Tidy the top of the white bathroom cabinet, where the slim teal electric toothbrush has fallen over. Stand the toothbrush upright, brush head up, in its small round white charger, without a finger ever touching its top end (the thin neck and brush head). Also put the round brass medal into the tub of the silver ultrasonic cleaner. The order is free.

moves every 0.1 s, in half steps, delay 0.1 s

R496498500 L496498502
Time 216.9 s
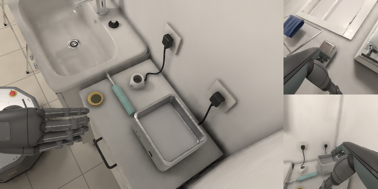C561 R462623302541577548591461485114t518487647i525624648m505625649r485625645l467623622e384556210 L409608498599512509504537407114t518513647i525376648m505376649r485375645l467377622e294654429

R495502506494502497500t500503501i500496501m500496500r500496500l500497501
R493510515486504495500t500507501i500493501m500493500r500493500l500495503
R490520525477504492500t500510501i500491500m500490500r500490500l500493504
R485526531471506491500t500510500i500491500m500490500r500490500 L498498500
R482530536469506493500t500510500i500491500m500490500r500490500l501494503
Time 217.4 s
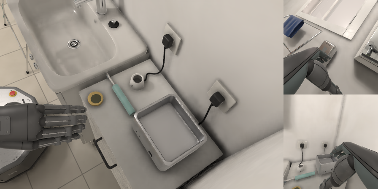C561 R462625304544580541589458486101t518497648i525614649m505616649r485616645l467617626e379568211 L409608498599512509504537407114t518513647i525376648m505376649r485375645l467377622e294654429

R484530539467506493500t500510500i500490500m500490500r500490500l500494502
R484532541467504493500t500504500i500498500m500499500r500495500l500494502
R486532539467504491500t501517500i500492500m500495500r500496500l500495502
R484532539467504491500t500501500i500499500m500497500l500497501
R486534541465504493500t500501500i500499500m500498500
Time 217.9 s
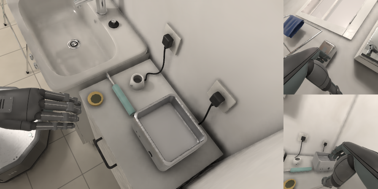C561 R459632310550584520586450493073t518513649i525602650m505605649r485604645l467607630e366609225 L409608498599512509504537407114t518513647i525376648m505376649r485375645l467377622e294654429

R488536543462502494500t499495500i500501500m500499500
R489540547460502494500
R493542554458500496500
R496546560456498500500
R502552566451494503500
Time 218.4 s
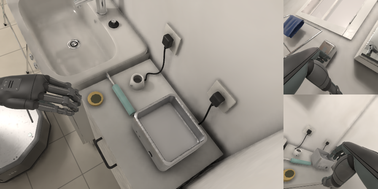C561 R458641319554584496584446506076t518509649i525603649m505603649r485604645l467606630e353639257 L409608498599512509504537407114t518513647i525376648m505376649r485375645l467377622e294654429

R507556575447490507500
R512560582447486511500
R520558586448482517500
R526556587450478523500
R530554585451476525500
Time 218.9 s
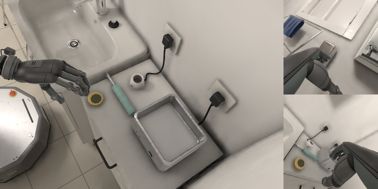C561 R461653333550581469586459531076t518509649i525603649m505603649r485604645l467606630e347653294 L409608498599512509504537407114t518513647i525376648m505376649r485375645l467377622e294654429

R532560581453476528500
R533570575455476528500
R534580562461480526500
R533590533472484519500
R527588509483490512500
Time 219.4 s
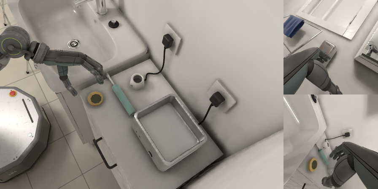C561 R467667348541577450584490553076t518509649i525603649m505603649r485604645l467606630e357655315 L409608498599512509504537407114t518513647i525376648m505376649r485375645l467377622e294654429

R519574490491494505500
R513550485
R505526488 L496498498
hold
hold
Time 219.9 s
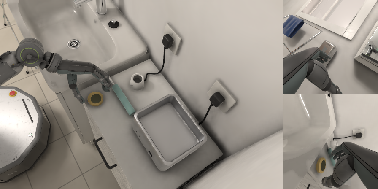C561 R471679347540575447582496557076t518509649i525603649m505603649r485604645l467606630e360655314 L409608498599512509504537407114t518513647i525376648m505376649r485375645l467377622e294654429

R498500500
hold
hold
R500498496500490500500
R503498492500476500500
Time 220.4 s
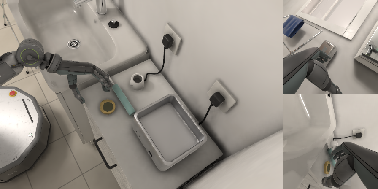C561 R471680347540575448582496557076t518509649i525603650m505603649r485604645l467606630e360655313 L409608498599512509504537407114t518513647i525376648m505376649r485375645l467377622e294654429

R507498487500460500500
R512498481500446500500
R514498477500436500500
R516500475502430500500
R516498475502430500500
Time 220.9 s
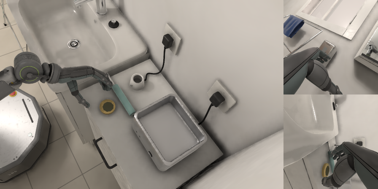C561 R474680345555575462560497580076t518509649i525603650m505603649r485604645l467606630e362653298 L409608498599512509504537407114t518513647i525376648m505376649r485375645l467377622e294654429

R516500475502432502500m500499500r500499500l500498500
R514506479502442502500t500498500i500501500m500499500r500497500l500497500
R512516483502454500500t501506500i500497500m500498500l500498500
R507526489502472500500t500499500i500500499m500499500r500499500
R503532494t500501500i500497500m500497500r500498500l500499500
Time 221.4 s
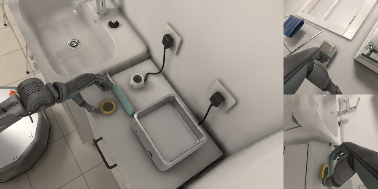C561 R478682342565575488522497598073t518511649i525602649m505602649r485601645l467603630e372646274 L409608498599512509504537407114t518513647i525376648m505376649r485375645l467377622e294654429

R500524498t500503499i500495500m500494500r500495500l500495500
Rt500508499i500491500m500491500r500492500l500492500
Rt500510500i500490500m500494500r500495500l500495500
Rt500504500i500495500m500495500r500495500l500495500
Rt500503500i500496500m500495500r500495500l500496500
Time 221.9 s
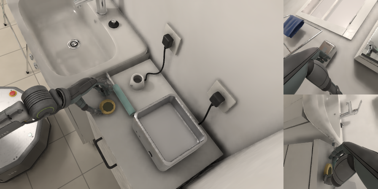C561 R478686342565575491518496598056t518519648i525592649m505593649r485594645l467596630e373645272 L409608498599512509504537407114t518513647i525376648m505376649r485375645l467377622e294654429

Rt500503500
Rt500505500i500496500m500499500
Rt501514498i500492499m500497499
Rt501519496i500489498m500495498
R498496500t500497500i500502500m500501500
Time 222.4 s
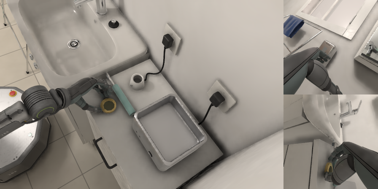C561 R478686342565575491518496598039t519529647i525584649m505587649r485589645l467592630e373645272 L409608498599512509504537407114t518513647i525376648m505376649r485375645l467377622e294654429

R498480500m500503501
R500460500i500507501m500503501
R509432495
R519410490
R530404483
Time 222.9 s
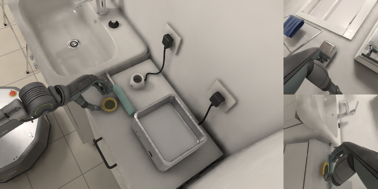C561 R479679341565575491518496598048t518523648i525588649m505589649r485589645l467592630e375644270 L409608498599512509504537407114t518513647i525376648m505376649r485375645l467377622e294654429

R536412481
R532432483
R523452488
R513470493
hold
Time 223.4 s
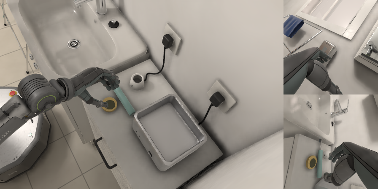C561 R485664338565576491518496598048t518523648i525588649m505589649r485589645l467592630e386636261 L409608498599512509504537407114t518513647i525376648m505376649r485375645l467377622e294654429

hold
hold
hold
hold
hold
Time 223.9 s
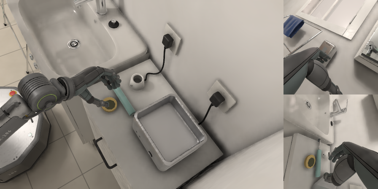C561 R486663338565576491518496598048t518523648i525588649m505589649r485589645l467592630e388634261 L409608498599512509504537407114t518513647i525376648m505376649r485375645l467377622e294654429

R494496501
hold
hold
hold
hold
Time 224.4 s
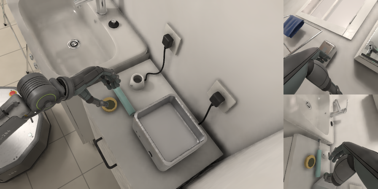C561 R486663338565575491518496598048t518523648i525588649m505589649r485589645l467592630e388635261 L409608498599512509504537407114t518513647i525376648m505376649r485375645l467377622e294654429

R498508500500490500500t500497500i500503500m500503500r500503500l500503500
R496520502500478500500t500493500i500507500m500507500r500507500l500506500
R494534501500468500500t500490500i500510500m500509500r500509500l500508500
R494542501500460500500t500489500i500510500m500510500r500510500l500510500
R494546501500456500500i500507500m500507500r500507500
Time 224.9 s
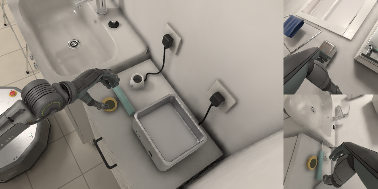C561 R485667339565576499506496600064t518515648i525597649m505597649r485597645l467600630e388634259 L409608498599512509504537407114t518513647i525376648m505376649r485375645l467377622e294654429

R496546502502456500500r500504500l501503500
R496546502502456500500l501501500
R496544502502456500500t500501500i500499500m500499500r500499500l500499500
R496546502500464500500
R496546502500472500500
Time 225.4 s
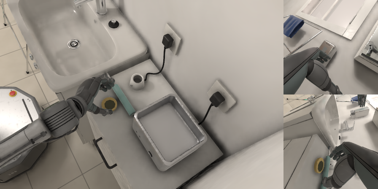C561 R485677340563575519475496597074t518510648i525602649m505602649r485602645l467604630e391632258 L409608498599512509504537407114t518513647i525376648m505376649r485375645l467377622e294654429

R496544502
R498538502
R498526502500498500500
hold
hold
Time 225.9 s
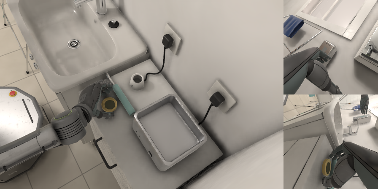C561 R484686340561575525466496594073t518510648i525601649m505601649r485602645l467604630e392633262 L409608498599512509504537407114t518513647i525376648m505376649r485375645l467377622e294654429

Rt500502500i500498500m500498500r500498500l500498500
Rt500506500i500494500m500495500r500495500l500495500
Rt500509500i500491500m500492500r500492500l500492500
Rt500505500i500495500m500490500r500490500l500495500
Rt500504500i500495500m500495500r500495500l500495500
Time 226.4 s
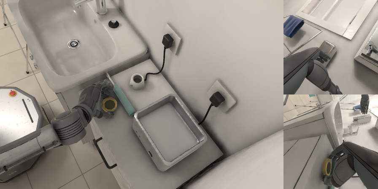C561 R484686340561575525466496594059t518517648i525594649m505595649r485595645l467597630e392634262 L409608498599512509504537407114t518513647i525376648m505376649r485375645l467377622e294654429

Rt500503500i500495500m500496500r500496500l500495500
Rt500504500i500496500
Rt500500501i501500500m500499500r500497500
Rt501511499i500495499m500498499r500496500l500496500
Rt502523496i500489498m500495499
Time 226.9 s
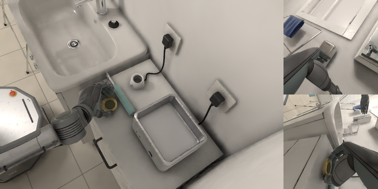C561 R484686340561575525466496594053t518519648i525591649m505589649r485589645l467591630e392634262 L409608498599512509504537407114t518513647i525376648m505376649r485375645l467377622e294654429

R496494500t502525495i499487498m500495499
R496480500t501520496i499485498m500495499r500499500
R498460500t502512498i499486499r500496500l500497500
R504430496t502507499i500488499m500500501
R511410493t502504500i500490499m500502501
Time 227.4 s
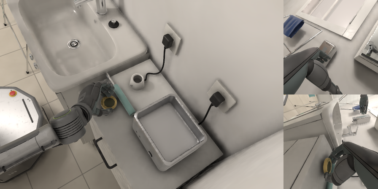C561 R484682340561575525466496594046t517524648i525593650m505582647r485584645l467586630e392633261 L409608498599512509504537407114t518513647i525376648m505376649r485375645l467377622e294654429

R517404492t501503500i499492499m500503501
R519412490t501502500i499493499
R517432492i499494499
R511450493t501502499i500495499m500501500
R504470496
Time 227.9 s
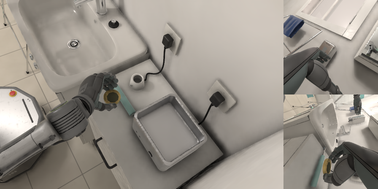C561 R488666338561576525466496594050t518520648i525591649m505585649r485582645l467585630e399624253 L409608498599512509504537407114t518513647i525376648m505376649r485375645l467377622e294654429

Rt500503500i500497500
Rt500505500i500496500
Rt500508500i500495500
Rt500506499
Rt500504499i499495499
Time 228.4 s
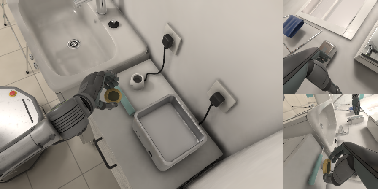C561 R489663338561575525466496594050t518521648i525591650m505586649r485582645l467585630e400622252 L409608498599512509504537407114t518513647i525376648m505376649r485375645l467377622e294654429

R500488500500504500500t500502499i499496499
R504470500498514502500
R512450497496528504500t501504500
R527436491491542505500t501507500i500495500
R544434484489552507500t501509500m500499500
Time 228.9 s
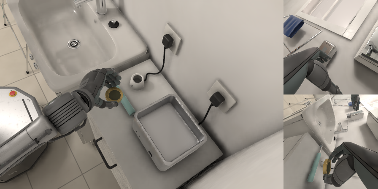C561 R490659337561577518475497597051t518519648i525590649m505586649r485582645l467585630e401621251 L409608498599512509504537407114t518513647i525376648m505376649r485375645l467377622e294654429

R573446471487562509500t500508499i500494499
R601466457487570509500t500505499i500495499
R618482447489578507500t500503499m500501500
R622492443492580501500
R616496445497582494500t501503500i500496500
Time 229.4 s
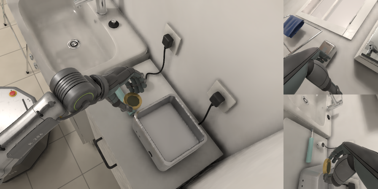C561 R508651328556581484521505598050t518520648i525591649m505586649r485582645l467585630e411618256 L409608498599512509504537407114t518513647i525376648m505376649r485375645l467377622e294654429

R607496448499580488500
R601498451504580482500t501505500i500495499
R595504455504576480500
R580538463504566482500i500496499
R561574474501550486500t500504500
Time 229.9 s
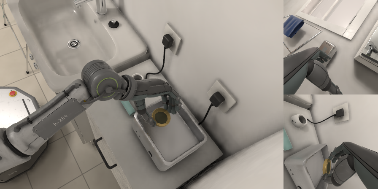C561 R530651316545578456570500571051t519520648i525590649m505586649r485582645l467585630e420621271 L409608498599512509504537407114t518513647i525376648m505376649r485375645l467377622e294654429

R534596485499530490500
R513598493
R500576498
R494556499t500503499i499497500
R494532501t500501500i500499500
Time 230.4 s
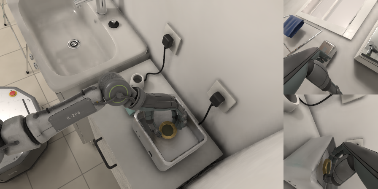C561 R537668312540576448582496557051t518520648i525590649m505586649r485582645l467585630e420627284 L409608498599512509504537407114t518513647i525376648m505376649r485375645l467377622e294654429

R496516502500500500500t500499500i500501500
Rm500501500r500501500l500501500
Rt500499500i500501500m500502500r500502500l500502500
Ri500501500m500502500r500502500
Rt500497500i500503500m500504500r500504500l500504500
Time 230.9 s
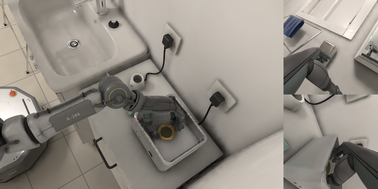C561 R536672313540576448582496557054t518518648i525592649m505588649r485583645l467587630e419628285 L409608498599512509504537407114t518513647i525376648m505376649r485375645l467377622e294654429

Rt500494500i500507500m500508500r500509500l500509500
Ri500507500m500509500r500513500l500513500
Ri500504500r500511500
Rm500503500l500506500
R498494500t500504500i500499500m500499500r500498500l500499500
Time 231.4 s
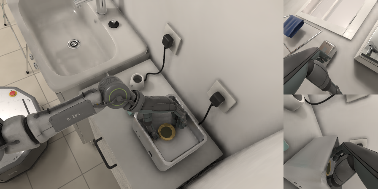C561 R536672313540576448582496557068t518513648i525599649m505598649r485598645l467600630e419628285 L409608498599512509504537407114t518513647i525376648m505376649r485375645l467377622e294654429

R498474500t500507500i500495500m500494500r500495500l501494500
R496446502t500506500i500492500m500491500r500495500l501491500
R489406507t500504500i500495500m500495500r500495500l500496500
R478380516t500504500i500495500m500495500r500495500l500496500
R447394545502498498500i500496500r500496500
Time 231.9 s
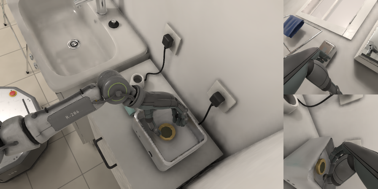C561 R536662313540575448582496557054t518519648i525592649m505590649r485592645l467593630e420627283 L409608498599512509504537407114t518513647i525376648m505376649r485375645l467377622e294654429

R417428574t499500500i500499500m500501500
R390466598504498500500t500506499i500497500m500499500
R379486609504498500500t500501500i500499500m500499500
R375502613504498500500t500504500i500498500m500499500
R375514611t500499500
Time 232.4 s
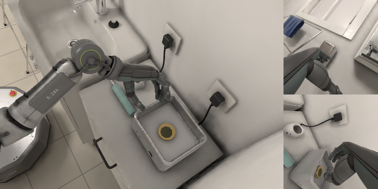C561 R518651329542576451581494559046t518524648i525588649m505588649r485589645l468591630e415632285 L409608498599512509504537407114t518513647i525376648m505376649r485375645l467377622e294654429

R386546600504500500500
R403580585t500499500
R432608560502500500500i500501500
R456616536
R476600518
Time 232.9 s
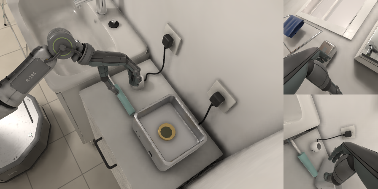C561 R499664347542577452581492559046t518524648i525587649m505588649r485589645l468591630e395646304 L409608498599512509504537407114t518513647i525376648m505376649r485375645l467377622e294654429

R487574509
R493542505
hold
hold
hold
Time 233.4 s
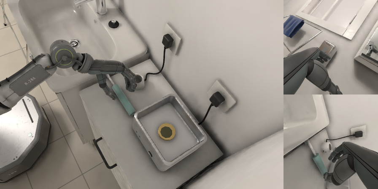C561 R497677349542577452580492559047t518524648i525588649m505588649r485589645l468591630e387650308 L409608498599512509504537407114t518513647i525376648m505376649r485375645l467377622e294654429

hold
R496518498502500498500t500503500i500496500m500497500r500496500l500498500
R496538498i500498500m500499500l500496500
R496552498t501514498i499493499m500497500
R498546500t500502500i500498500l500499500
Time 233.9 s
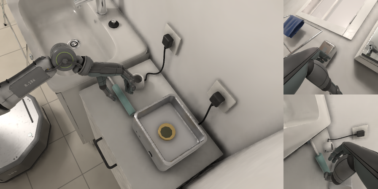C561 R496681349543577453580491559041t518526648i525585649m505586649r485585645l467588630e386650308 L409608498599512509504537407114t518513647i525376648m505376649r485375645l467377622e294654429

R498530500t500506499i500496500m500498500l500499500
Rt499495500i500501500
Rt499496500
Rt500499501i500499500m500499500r500498500l500499500
Rt500505500i500494500m500495500r500494500l500496500
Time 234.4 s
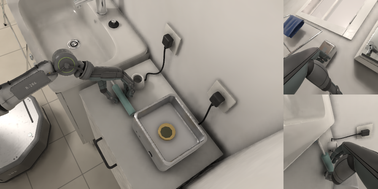C561 R496686349543577453580491559037t518529647i525583649m505584649r485585645l467587630e384650308 L409608498599512509504537407114t518513647i525376648m505376649r485375645l467377622e294654429

Rt500509500i500491500m500492500r500491500l500492500
R498498500t500504500i500495500m500490500r500494500l500490500
Rt500503500i500503500m500495500r500494500l500495500
Rt500499500i500499500m500501500r500496500l500496500
Rt501514496i500491498m500499499r500496500l500496500
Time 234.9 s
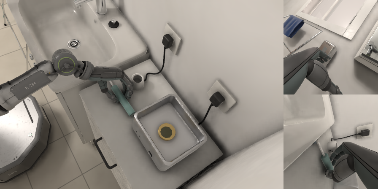C561 R496686349543577453580491559024t518534648i525578649m505575649r485574645l467577630e384650308 L409608498599512509504537407114t518513647i525376648m505376649r485375645l467377622e294654429

Rt502524492i499484496m500495498
R498494498t502519494i499488496m500495498
R503478494t503520494i499486496m500494498
R505456488t503521493i500485495
R505432488t503523492i500484495m500493497r500498500l500499500
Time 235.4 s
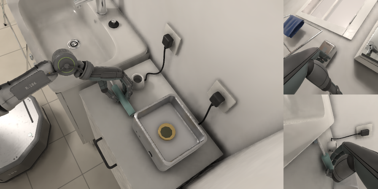C561 R497685348543577453580491559020t518538647i525576649m505575649r485571645l467573630e384650308 L409608498599512509504537407114t518513647i525376648m505376649r485375645l467377622e294654429

R503416492
R500422496t503525491i499483494m501492497
R500438498t503527490i498481494
R498464498t504527490
R498482500t504526490
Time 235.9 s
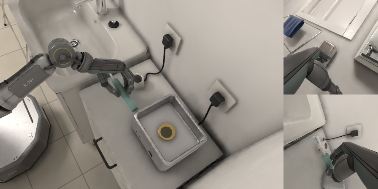C561 R498671347543577454580491559019t518538647i525576649m505575649r485570645l467572630e389649305 L409608498599512509504537407114t518513647i525376648m505376649r485375645l467377622e294654429

Rt503525491i499482494
Rt503523492
R498496500t503522493i499483495m500493498
Rt503521493m500494498
R500492502506502501500t502520494i499484495
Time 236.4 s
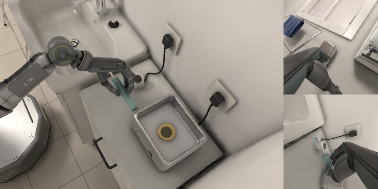C561 R498670347543577453580491559020t518538647i525576650m505574649r485570645l467572630e390648305 L409608498599512509504537407114t518513647i525376648m505376649r485375645l467377622e294654429

R504484504518506502500t502519494i499485495
R509470509534514501500m500495498
R515458513550522501500t502518494i500486495
R518452518564526502500i500486496
R520452518570530505500
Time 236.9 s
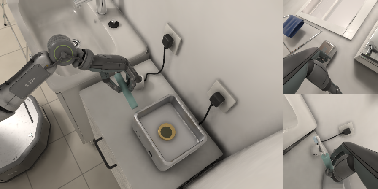C561 R499666349539586466585481549020t518537647i525576649m505574649r485570645l467572630e393647302 L409608498599512509504537407114t518513647i525376648m505376649r485375645l467377622e294654429

R520454518574530505500
R518458518574532507500
R518462518574532507500
R518468518573532509500
R518472520573532509500
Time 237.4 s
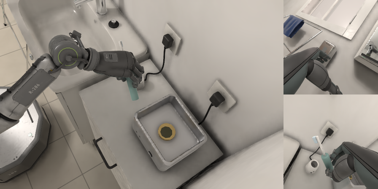C561 R503658355532595507593468515020t518537647i526576650m505574649r485570645l467572630e400642293 L409608498599512509504537407114t518513647i525376648m505376649r485375645l467377622e294654429

R518478518571532509500
R518482520571532511500
R516486520571532511500
R516490520571532513500
R514496517565530512500
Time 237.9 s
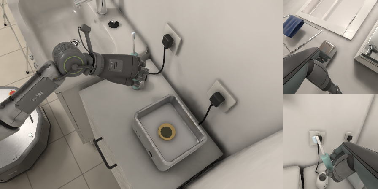C561 R508654361531583547595477478020t518537647i526576650m505574649r485570645l467572630e402640288 L409608498599512509504537407114t518513647i525376648m505376649r485375645l467377622e294654429

R511496515555524509500
R507498511541518508500
R503498508526512504500t503517495
hold
hold
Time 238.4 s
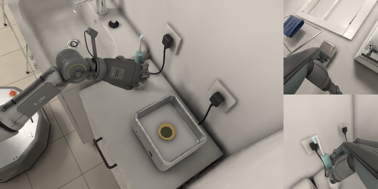C561 R510653364534566567591494460020t518537647i526576650m505574649r485570645l467572630e401641288 L409608498599512509504537407114t518513647i525376648m505376649r485375645l467377622e294654429

hold
hold
R498506502502504502500
R497516506502506504500
R499528506
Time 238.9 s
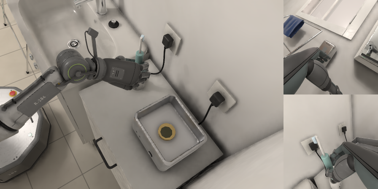C561 R511654364535566567591495458020t518537647i526576650m505574649r485570645l467572630e401641288 L409608498599512509504537407114t518513647i525376648m505376649r485375645l467377622e294654429

R498532504
R498536502
R496536500
R496532500
R498528500t502513497i499490497m500497499
